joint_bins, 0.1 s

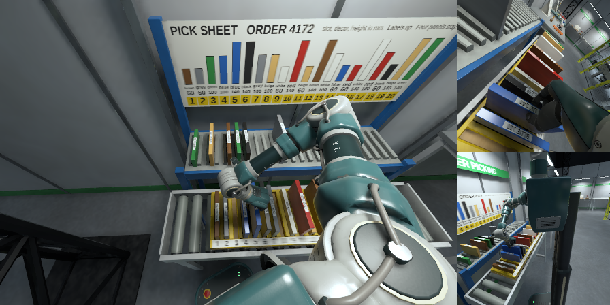R joints 76 48 -124 120 -113 94 16, 302 -246 924, -1 0 -100, -41 -91 0, 4, tips 15 33 124, 16 59 125, 7 45 63, -10 43 56, -22 42 51. Torso joints 865. Base. Head -26 52. Camera 121 -38 1579, 55 -27 -79, -44 -90 0

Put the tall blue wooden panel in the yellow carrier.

126 127 127 129 125 128 132 0 128 128 128 128 128 128 128 128 128 128 128 128 128 128 128 128 128 128 128 128 128
